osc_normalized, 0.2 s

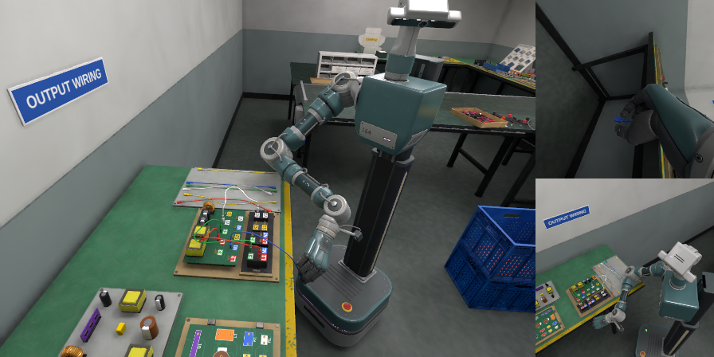R 494 113 738, 47 -29 -84, 66 74 12, 5, tips 15 32 124, 16 61 125, 7 44 74, -10 40 66, -21 39 59. Base. Camera 942 457 1425, -55 -64 -54, -78 62 5

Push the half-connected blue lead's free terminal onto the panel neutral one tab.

[0.000, 0.000, 0.000, 0.000, 0.000, 0.000, 0.97, 0.001, 0.010, 0.000, 0.006, -0.017, 0.001, 0.000, 0.000, 0.000, 0.000, 0.000, 0.000, 0.000, 0.000, 0.000, 0.000, 0.000, 0.000]
